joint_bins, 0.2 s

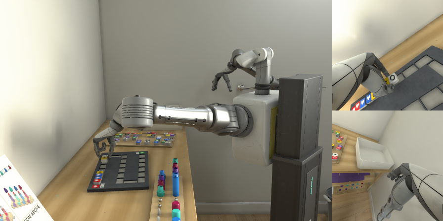R joints 42 82 -2 122 82 -98 44, 547 -423 1061, 0 0 -100, 100 0 0, 104, tips 9 -10 133, 25 112 135, 7 113 135, -11 113 131. L joints 67 97 -77 129 54 -76 103, 555 485 861, 0 0 -100, -71 -71 0, 10, tips 15 -32 134, 17 -68 135, 7 -48 68, -11 -47 60. Torso joints 551. Base. Camera -594 1269 1349, 68 -70 -20, -72 -69 -2

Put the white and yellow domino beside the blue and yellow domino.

128 128 128 128 128 128 128 255 128 128 128 128 128 128 128 128 128 128 128 128 117 140 125 129 120 143 129 0 128 128 128 128 128 128 128 128 128 128 128 128 128 128 128 128
